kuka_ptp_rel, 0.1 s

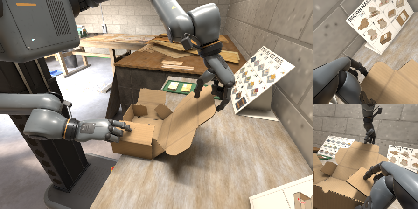R joints -39 13 -21 130 31 -26 -3, 396 -113 78, 33 53 -78, 91 2 40, 44, tips 17 5 123, 27 88 125, 6 44 75, -13 40 67. L joints 100 27 -108 71 95 -46 49, 683 -26 215, -21 6 -98, -93 29 22, 38, tips 17 -9 124, 27 -84 125, 6 -44 75, -13 -40 67. Torso joints 737. Base. Camera 633 -460 454, -22 82 -53, 96 26 0

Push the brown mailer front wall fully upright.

R: PTP_REL {A1 -0.11, A2 0.03, A3 0.03, A4 0.26, A5 -0.02, A6 -0.12, A7 0.06}
R: GRIP(42.7)
R: SET_thumb({thumb_x 0.6, thumb_y 0.6, thumb_z 1.3})
L: PTP_REL {A1 3.23, A2 3.62, A3 -1.97, A4 7.58, A5 -2.53, A6 2.40, A7 3.53}
L: GRIP(38.8)
SET_torso({t1 -1.2})
